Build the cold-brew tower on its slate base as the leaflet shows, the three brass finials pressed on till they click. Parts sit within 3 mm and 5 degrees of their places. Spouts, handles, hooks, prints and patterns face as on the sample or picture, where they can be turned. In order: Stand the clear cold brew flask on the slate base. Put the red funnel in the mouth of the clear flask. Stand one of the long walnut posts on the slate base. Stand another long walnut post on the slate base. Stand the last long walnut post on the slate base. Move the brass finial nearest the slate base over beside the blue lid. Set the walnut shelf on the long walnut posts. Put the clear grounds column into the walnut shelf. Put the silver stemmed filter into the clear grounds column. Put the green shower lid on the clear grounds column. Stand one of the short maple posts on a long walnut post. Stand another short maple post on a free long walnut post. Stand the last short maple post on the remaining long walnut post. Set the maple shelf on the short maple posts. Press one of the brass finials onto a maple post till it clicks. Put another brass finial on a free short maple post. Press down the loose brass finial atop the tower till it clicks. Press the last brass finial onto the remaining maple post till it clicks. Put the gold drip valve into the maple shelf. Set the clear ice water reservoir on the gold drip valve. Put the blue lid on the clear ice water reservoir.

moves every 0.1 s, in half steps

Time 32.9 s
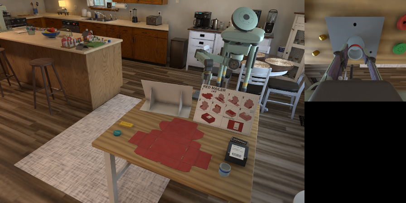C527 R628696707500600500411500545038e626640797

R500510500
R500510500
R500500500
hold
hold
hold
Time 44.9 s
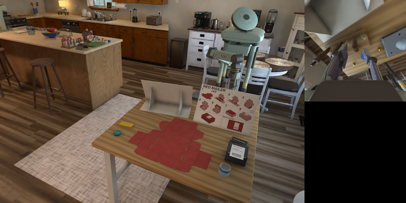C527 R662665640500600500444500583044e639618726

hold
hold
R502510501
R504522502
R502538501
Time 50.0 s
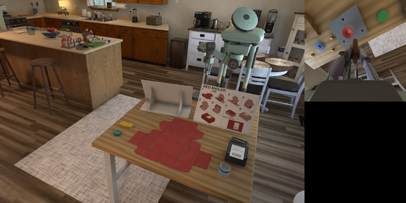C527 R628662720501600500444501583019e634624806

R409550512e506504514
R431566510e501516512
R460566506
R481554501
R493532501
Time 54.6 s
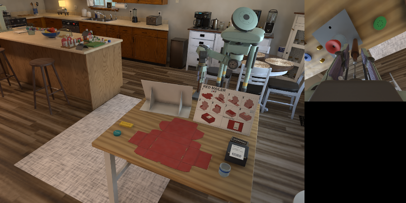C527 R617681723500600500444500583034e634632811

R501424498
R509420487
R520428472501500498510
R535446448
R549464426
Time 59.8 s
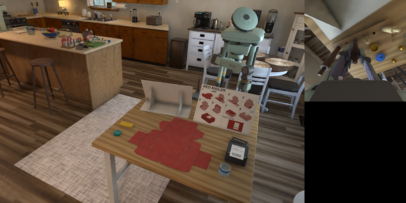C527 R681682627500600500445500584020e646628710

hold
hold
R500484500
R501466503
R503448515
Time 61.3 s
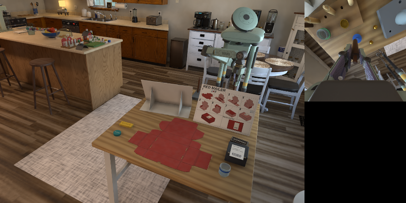C527 R682668675500600499445501584020e629619748

R439500588
R424502577
R414502572
R409502564e494526599
R410506558e504514598
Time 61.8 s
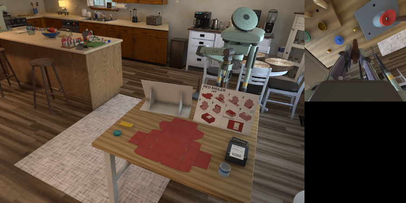C527 R661668696500600500445500583020e624627776

R416520555e513502593
R427536547e517500582
R454542530e511508551
R479540514
R492528502
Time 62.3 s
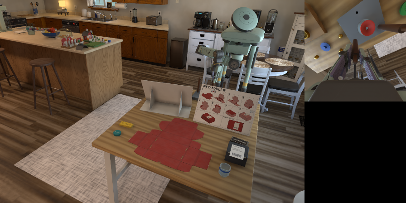C527 R646676706500600500445500583020e627629794

R497516501
hold
hold
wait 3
R502500501
R505502503
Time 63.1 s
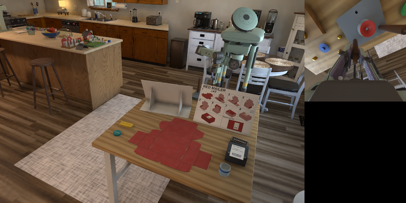C527 R646679707500600500445500584020e627630794

R509504505
R509504505
R507504504
R505506503
R504508502
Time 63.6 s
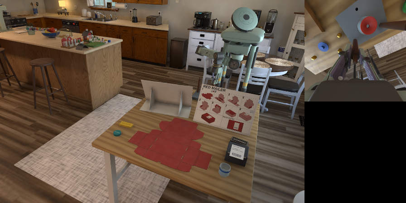C527 R648680708500600500445500583020e627631795

R500510500
R500510500
R500510500
R499510502
R500512500
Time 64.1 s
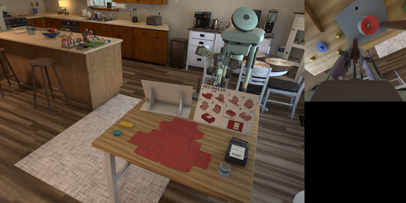C527 R648682708500600500445500584020e627632795

R500514500
R500516500
R500518500
R500518500
R500520500
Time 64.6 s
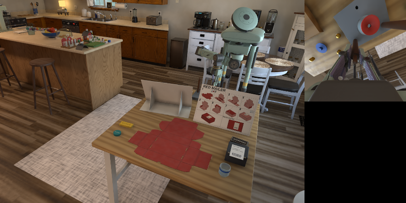C527 R648684708500600500445500584020e627633795

R500520500
R500500500
hold
hold
hold
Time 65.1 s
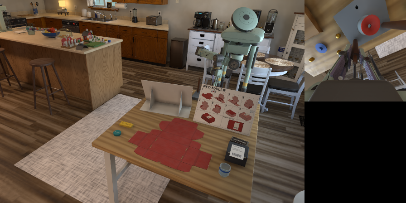C527 R648685708500600500445500584020e627633795

hold
hold
R500498500500500500514
hold
hold
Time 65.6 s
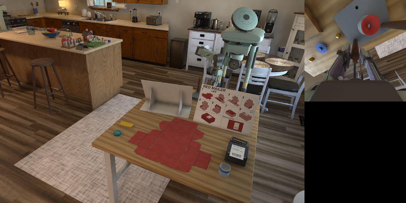C527 R648684708500600500445500584031e627633795

hold
hold
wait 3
R499486502
R499466502
R500440500
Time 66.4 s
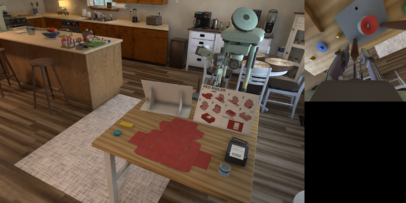C527 R648681708500600500445500583034e627632795

R502424496
R509418484
R518426467500500500510
R534446441
R546464418e503452406
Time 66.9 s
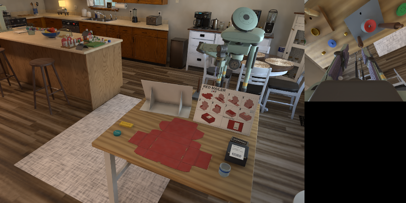C527 R652662701500600500445500584040e628621785

R551482409e505460398
R554490409e508470397
R555494407e511480395
R555494407e506508387
R553494406e513514387
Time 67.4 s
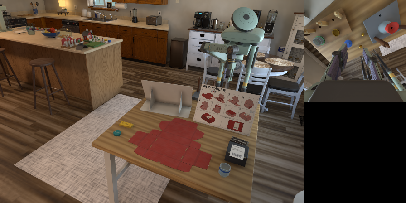C527 R666658676500600501445499584044e630614756

R553496406e526500396
R555496407
R555494407
R553494406
R552494408
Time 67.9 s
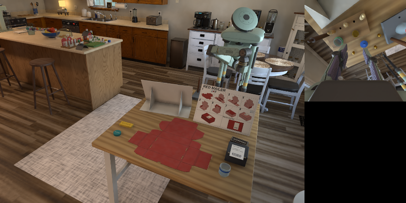C527 R680656650500600501445499584044e640614728

R553494406
R550496407
R552498408498498499500
R551504409
R545522417
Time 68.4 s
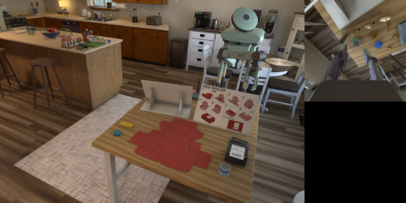C527 R695655624500600501444499583044e660616704

R536538433
R522544460
R508542481
R498528495
R498514499
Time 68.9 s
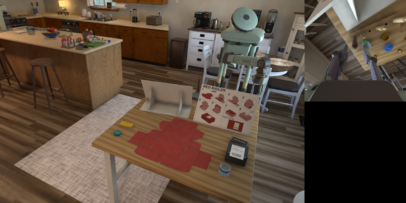C527 R700665615500600501444500583044e667621696

R500506500
hold
hold
R500510500
R501524498
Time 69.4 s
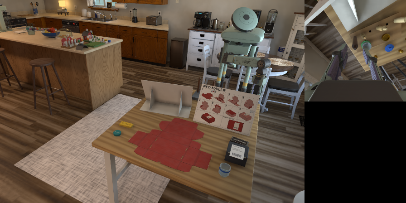C527 R700666615500600500444500583044e666622696

R501538498
R500548500
R499552502
R500550500
R500540500
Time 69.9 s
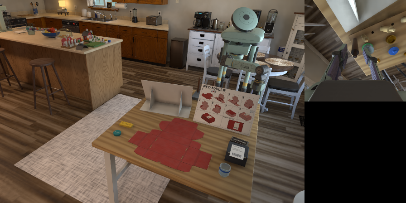C527 R700678614500600500444500583044e663627696

R502530501
R500514500
hold
R500500500
R500500500500500500468
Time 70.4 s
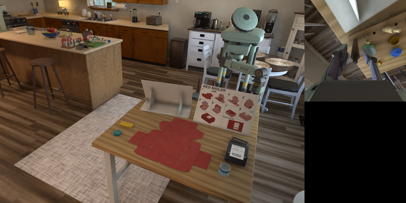C527 R700682614500600500444500583044e662629696

hold
hold
hold
hold
hold
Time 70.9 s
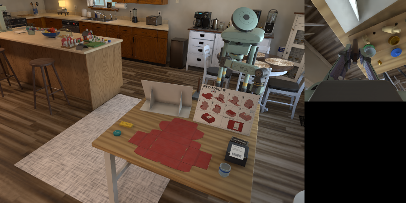C527 R700682614500600500444500583020e662629696

hold
hold
hold
hold
R500484500
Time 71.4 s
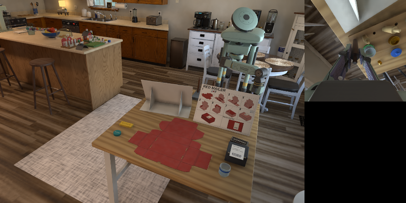C527 R700682614500600500444500583020e662629696

R500466500
R499442502
R494422506
R486410513
R477408522
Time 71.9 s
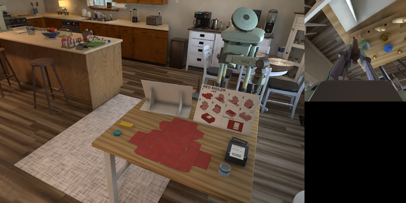C527 R698663617500600500444500583020e664622698

R460416535
R447430548e466460545
R436450559e453466558
R428466566
R425486568
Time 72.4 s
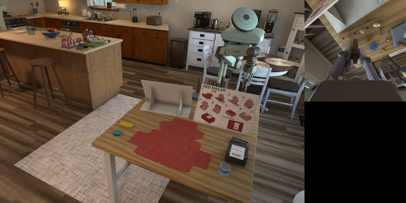C527 R682648632500600499444501583020e654612711

R424498570
R424506570
R421512571
R425518568
R422522569
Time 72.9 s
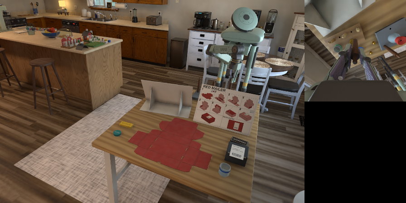C527 R661651651500600500444500583020e638613733

R424526570
R425528567
R425534567e469518579
R427538568
R431538565
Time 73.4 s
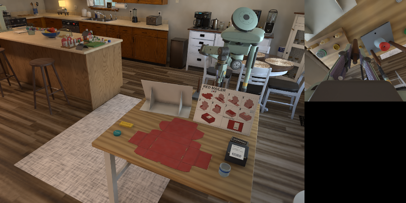C527 R641660670500600500444500583020e628619755

R430540562
R429544564
R429546564
R436544559
R443544551
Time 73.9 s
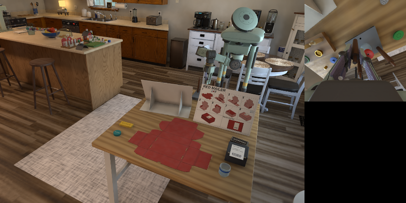C527 R623672687500600500444500583020e624628774

R460540535
R479532518
R493520505
R498512504
hold
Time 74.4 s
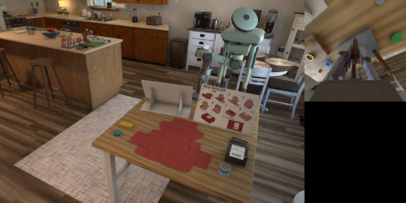C527 R619678691500600500444500583020e623632779

hold
R501500498
hold
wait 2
R502500501
R505502503
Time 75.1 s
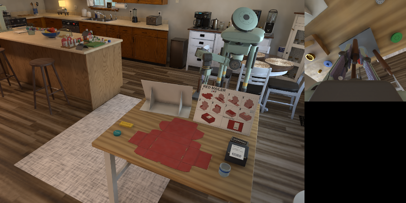C527 R619678691500600500444500583020e623632779

R507504504
R509504505
R507506504
R505508503
R502510501
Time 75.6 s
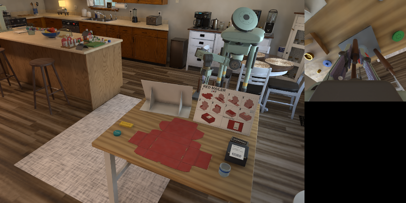C527 R621680692500600500444500583020e623633781

R501510498
R501510498
R500510500
R499510502
R500510500
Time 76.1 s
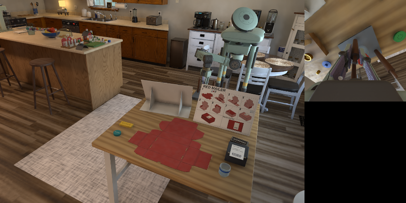C527 R621682692500600500444500583020e623634781

R500514500
R500516500
R499518502
R499520502
R500522500
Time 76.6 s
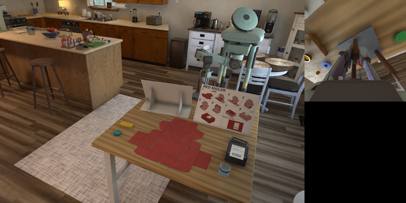C527 R621684692500600500444500583020e623635781

R500522500
R500500500
hold
hold
hold
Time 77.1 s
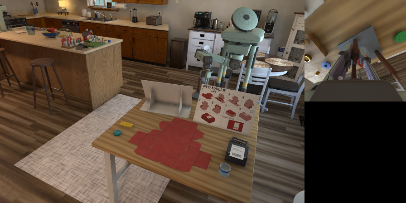C527 R621685692500600500444500583020e623635781

hold
hold
R500500500500500500514
hold
hold
hold
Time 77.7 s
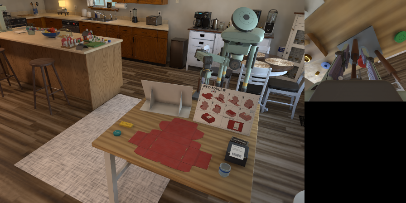C527 R621685692500600500444500583034e623635781

hold
hold
R500486500
R500468500
R500448500
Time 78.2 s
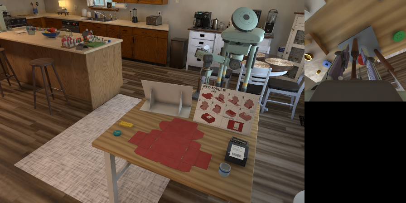C527 R621680692500600500444500583034e623634781

R502434501
R506446501
R513464498500504500510
R530488496501512498500
R546510495500522500500
